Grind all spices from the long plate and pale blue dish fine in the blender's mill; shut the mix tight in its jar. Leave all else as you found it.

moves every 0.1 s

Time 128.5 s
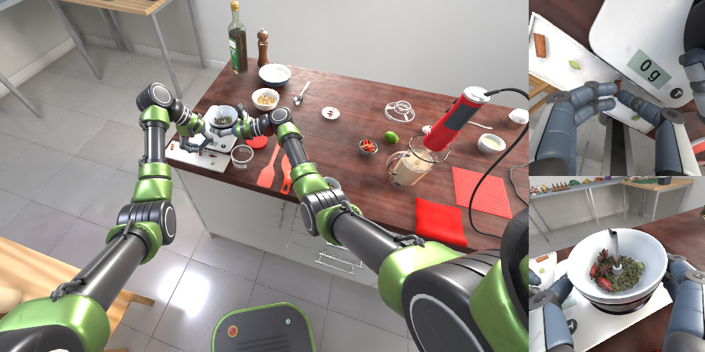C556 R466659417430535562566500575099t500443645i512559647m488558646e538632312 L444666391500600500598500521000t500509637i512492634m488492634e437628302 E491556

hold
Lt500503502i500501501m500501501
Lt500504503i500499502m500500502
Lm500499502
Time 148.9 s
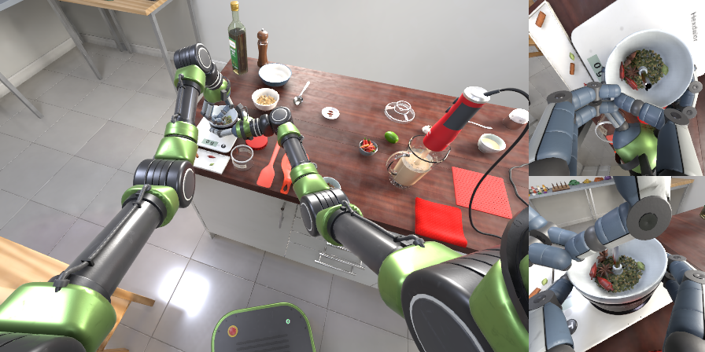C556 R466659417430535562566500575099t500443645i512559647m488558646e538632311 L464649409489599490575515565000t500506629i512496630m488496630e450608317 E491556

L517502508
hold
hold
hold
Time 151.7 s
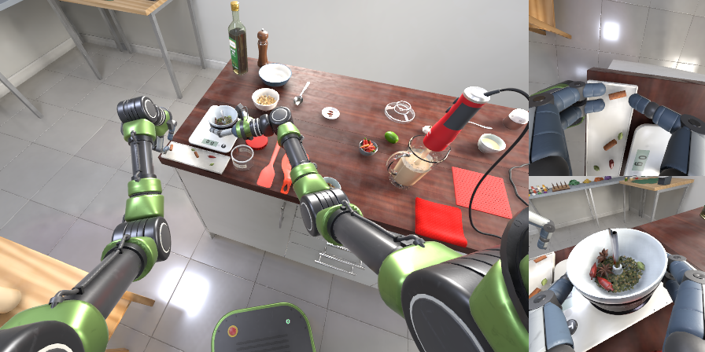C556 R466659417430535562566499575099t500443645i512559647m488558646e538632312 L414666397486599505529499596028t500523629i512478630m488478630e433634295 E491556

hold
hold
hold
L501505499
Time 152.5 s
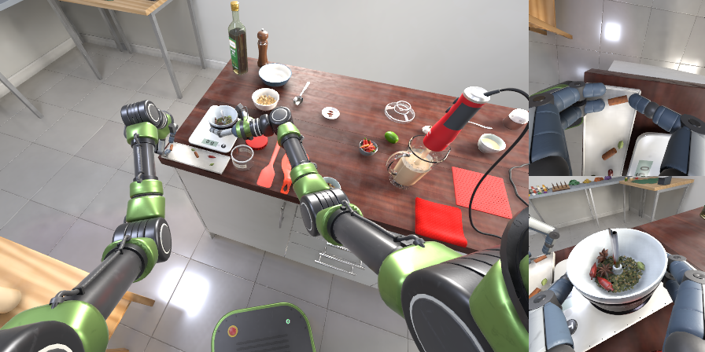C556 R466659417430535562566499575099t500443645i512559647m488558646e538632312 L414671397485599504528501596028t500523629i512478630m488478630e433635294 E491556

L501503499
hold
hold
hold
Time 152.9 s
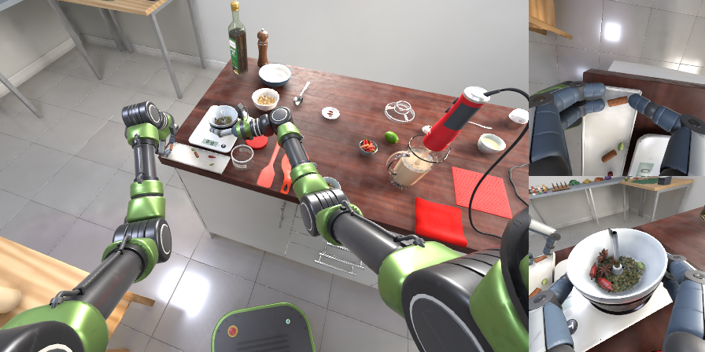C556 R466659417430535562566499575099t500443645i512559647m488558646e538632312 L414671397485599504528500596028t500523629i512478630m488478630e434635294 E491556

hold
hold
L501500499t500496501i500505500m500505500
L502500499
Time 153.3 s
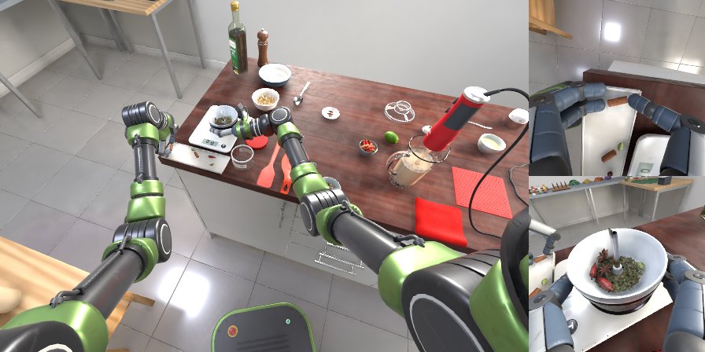C556 R466659417430535562566499575099t500443645i512559647m488558646e538632312 L414671397485599504528500596027t500522629i512479630m488479630e434635294 E491556

Lt500496500m500505500
Lt500497500i500505500m500502500
Lt500500499i500505500m500499500
Li500505500
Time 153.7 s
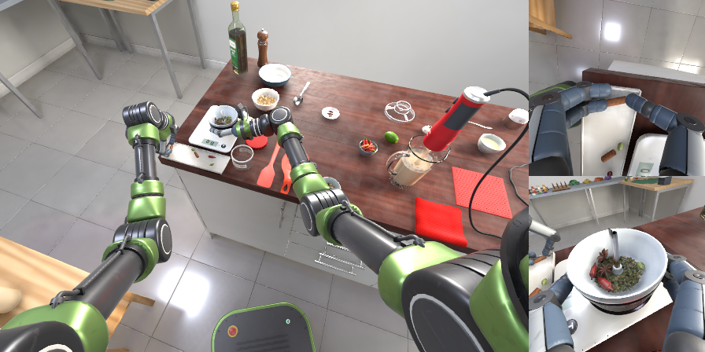C556 R466659417430535562566499575099t500443645i512559647m488558646e538632312 L415671397485599504528501596019t500520630i512486630m488481631e434635294 E491556

Lt500501500i500505500
Li500505500
Li500505500
Li500505500
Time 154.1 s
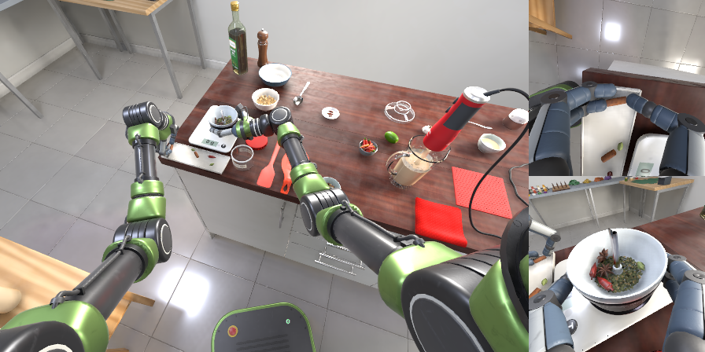C556 R466659417430535562566499575099t500443645i512559647m488558646e538632312 L415671397485599504528501596017t500520629i512491631m488481631e434635294 E491556

Li500505500
Lt500498499i500500499m500501499
Lt500497499i500499499m500502499
Lt500498499
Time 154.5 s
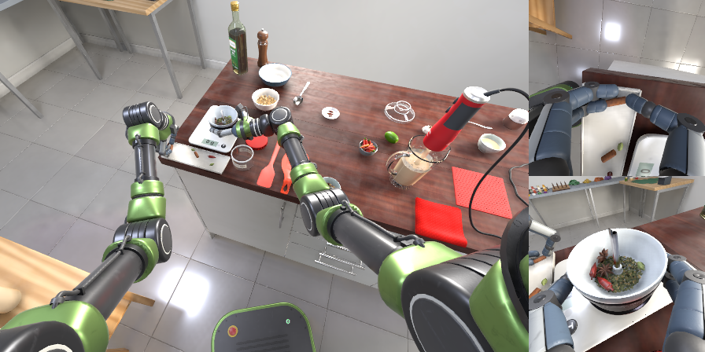C556 R466659417430535562566499575099t500443645i512559647m488558646e538632312 L415672397485599504528501596015t500519629i512493630m488481630e434635294 E491556

Lt500498499
hold
Li500501500
Lt500499500m500502500
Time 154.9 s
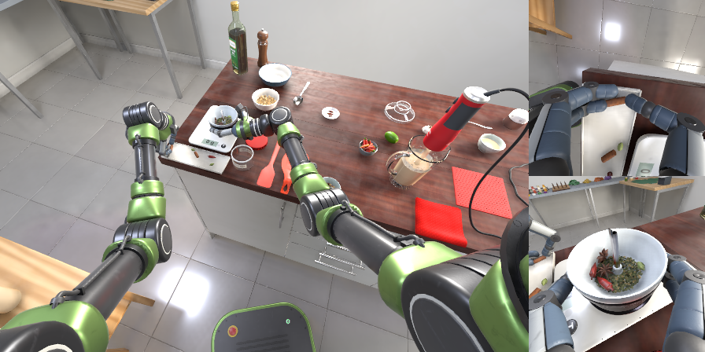C556 R466659417430535562566499575099t500443645i512559647m488558646e538632312 L415672397485599504528501596015t500519629i512493630m488481630e434635294 E491556

hold
hold
hold
hold
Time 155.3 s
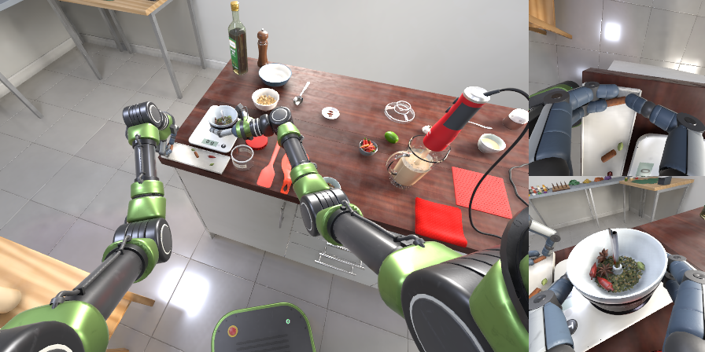C556 R466659417430535562566499575099t500443645i512559647m488558646e538632312 L415671397485599504528501596015t500519629i512493630m488481631e434635294 E491556

hold
L506489502500501499500
L513478506500503498500t500498499m500503499
L526468514499505496500
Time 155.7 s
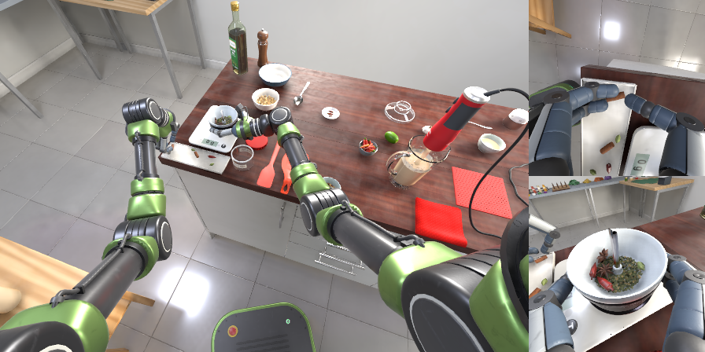C556 R466659417430535562566499575099t500443645i512559647m488558646e539632312 L417668398487599504530500595013t500518629i512494630m488483630e434634295 E491556

L537463520498506495500t500498499i500501500
L545460526498507493500
L541465523498507494500t500497501i500502501m500504501
L527476515t500497501i500502501
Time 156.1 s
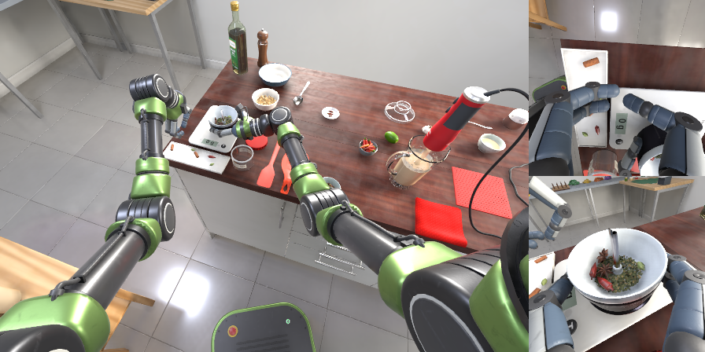C556 R466659417430535562566500575099t500443645i512559647m488558646e538632312 L430656406493600502537500593009t500515629i512495630m488485630e436626304 E491556

L513488506t500497502m500504501
Lt500496501m500505500
Lt500495500m500505500
Lt500495500m500505500
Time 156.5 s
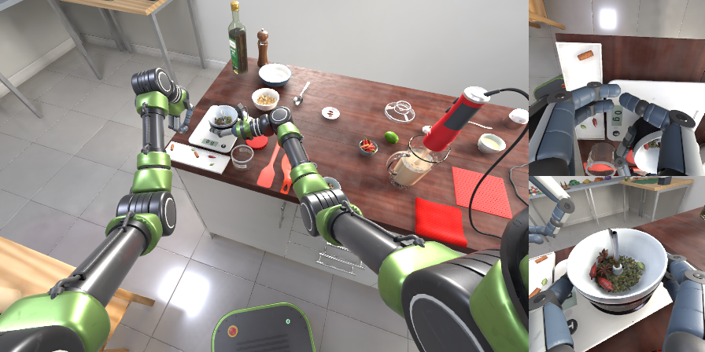C556 R466659417430535562566499575099t500443645i512559647m488558646e538632311 L432655407494600502538500592000t500511630i512496631m488490631e437624306 E491556

Lt500495500m500505500
Lt500497500m500502500
Lt500498499i500502499m500502499
Lt500497497i500503498m500503498
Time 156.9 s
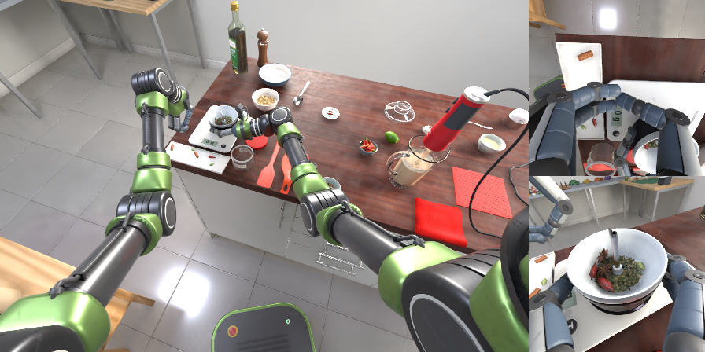C556 R466659417430535562566500575099t500443645i512559647m488558646e538632311 L432655407494600502538500592000t500507629i512496630m488494631e437624306 E491556

Lt500497498i500503499
Li500502499m500502499
Lt500499500i500501500m500500501
Lm500499500
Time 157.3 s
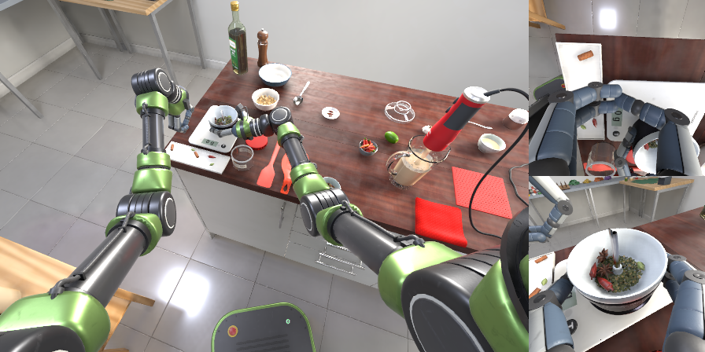C556 R466659417430535562566499575099t500443645i512559647m488558646e538632312 L432655407494600502538500592000t500506629i512497630m488495630e437624306 E491556

hold
Lm500500499
Lm500501500
hold
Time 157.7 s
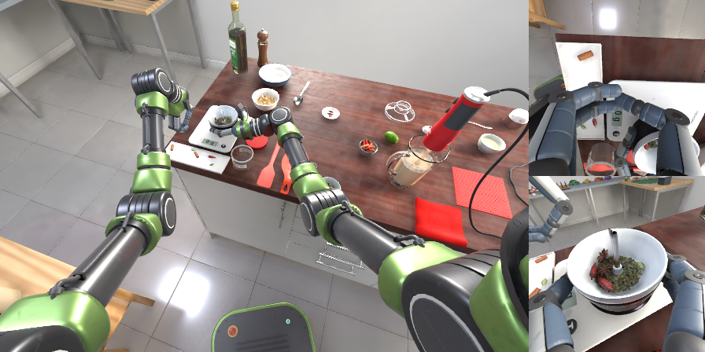C556 R466659417430535562566499575099t500443645i512559647m488558646e538632311 L432655407494600502538500592000t500506629i512497630m488495630e437624306 E491556

hold
hold
hold
hold
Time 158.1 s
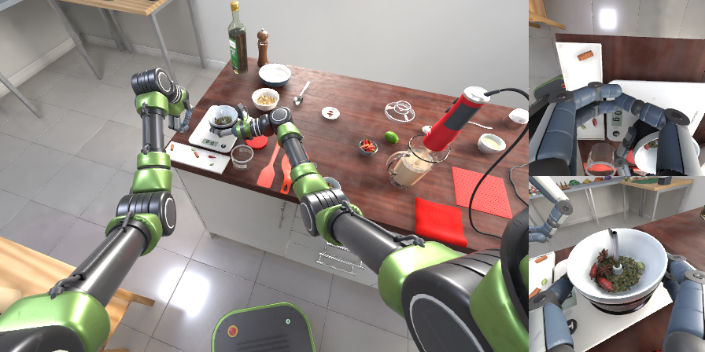C556 R466659417430535562566500575099t500443645i512559647m488558646e538632311 L432655407494600502538500592000t500506629i512497630m488495630e437624306 E491556

hold
hold
hold
hold
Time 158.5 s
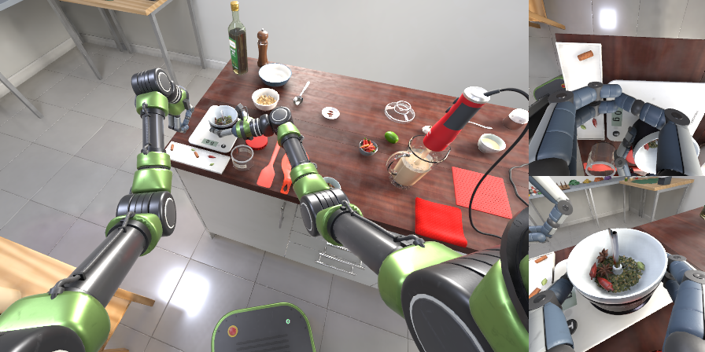C556 R466659417430535562566499575099t500443645i512559647m488558646e538632311 L432655407494600502538500592000t500506629i512497630m488495630e437624306 E491556

hold
hold
hold
hold
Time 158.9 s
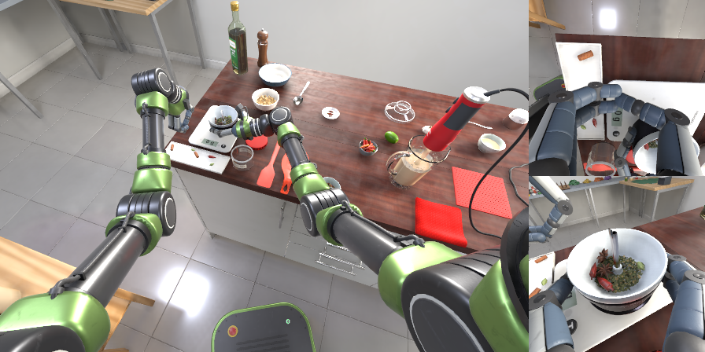C556 R466659417430535562566500575099t500443645i512559647m488558646e538632311 L432655407494600502538500592000t500506629i512497630m488495630e437624306 E491556

hold
hold
hold
hold
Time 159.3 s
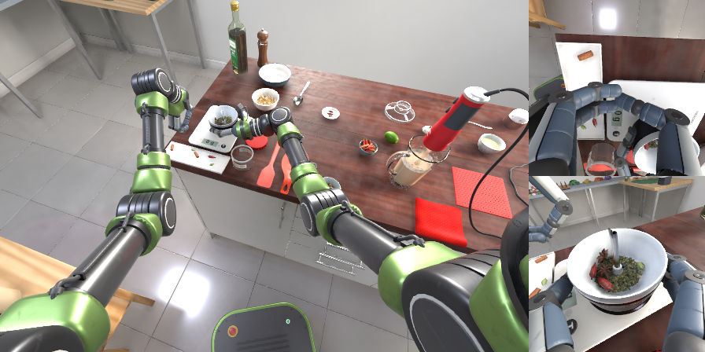C556 R466659417430535562566500575099t500443645i512559647m488558646e538632311 L432655407494600502538500592000t500506629i512497630m488495630e437624306 E491556

hold
hold
hold
hold
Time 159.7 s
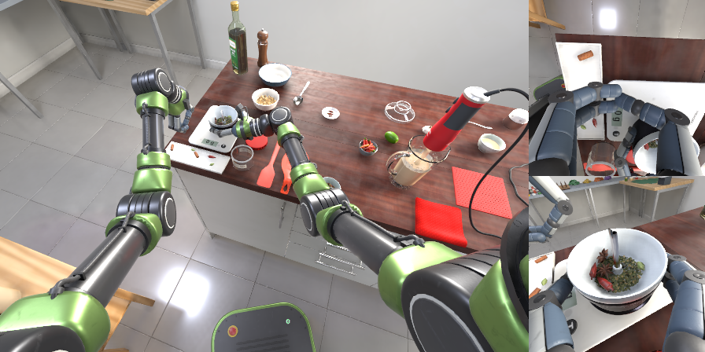C556 R466659417430535562566499575099t500443645i512559647m488558646e538632311 L432655407494600502538500592000t500506629i512497630m488495630e437624306 E491556

hold
hold
hold
hold
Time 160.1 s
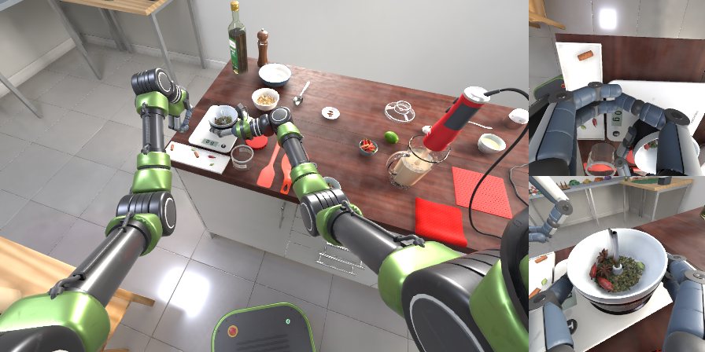C556 R466659417430535562566500575099t500443645i512559647m488558646e538632311 L432655407494600502538500592000t500506629i512497630m488495630e437624306 E491556

hold
hold
hold
hold
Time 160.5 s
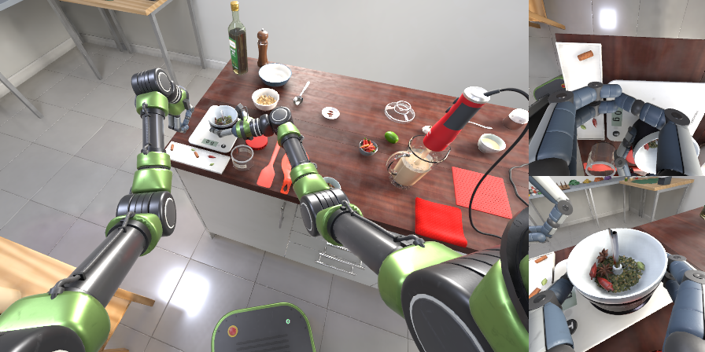C556 R466659417430535562566499575099t500443645i512559647m488558646e538632311 L432655407494600502538500592000t500506629i512497630m488495630e437624306 E491556

hold
Lt500501501i500499501m500499501
Lt500512510i500491506m500490508
Lt500537520i500466519m500463519
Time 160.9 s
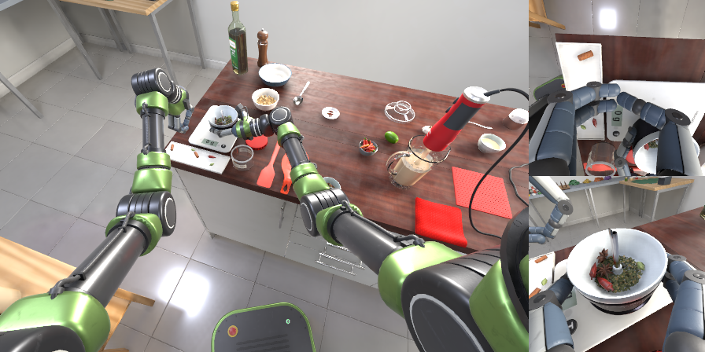C556 R466659417430535562566500575099t500443645i512559647m488558646e538632311 L432655407494600502538500592004t500512634i512493634m488490635e437624306 E491556

Lt500555517i500452519m500443517
Lt500556506i500441509m500447509
Lm500466499
Lt500518497i500475496m500484497
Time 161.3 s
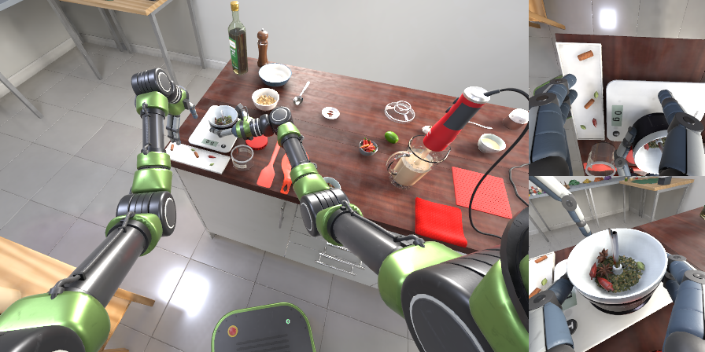C556 R466659417430535562566499575099t500443645i512559647m488558646e538632311 L432655407494600502538500592120t500571646i512433649m488434648e437624306 E491556

Lt500507498i500489497m500490497
Lt500503500
L500499498t500498500i500501499m500501499
L490501486500498498500t500489500i500511500m500511500
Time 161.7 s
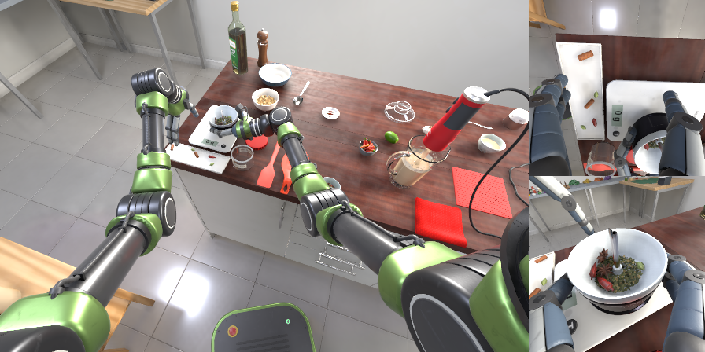C556 R466659417430535562566500575099t500443645i512559647m488558646e538632311 L432655407494600502538500592126t500574646i512428647m488429647e437624306 E491556

L478503470500496496500t500488500i500512500m500512500
L470508461500495495500t500489500i500511500m500512500
L470511461500495495500t500489500i500511500m500510500
L478518471500497496500t500491500i500504500m500505500
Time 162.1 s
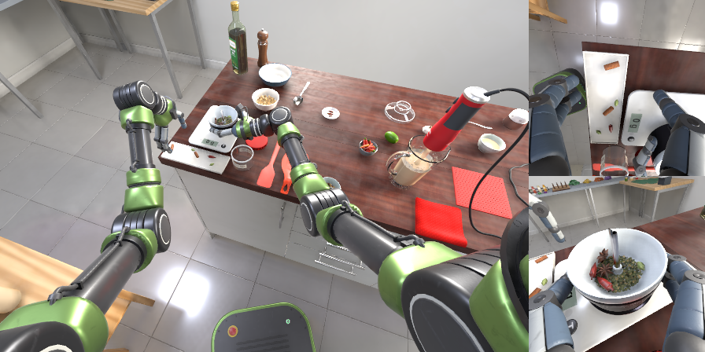C556 R466659417430535562566499575099t500443645i512559647m488558646e538632312 L423658396499600502533498594098t500559646i512443647m488444647e433631299 E491556

L488523482t500496500i500504500m500504500
L496521492500499499500i500499500m500500499
Lt500497500i500504500m500504500
Lt500500499i500501500m500501500
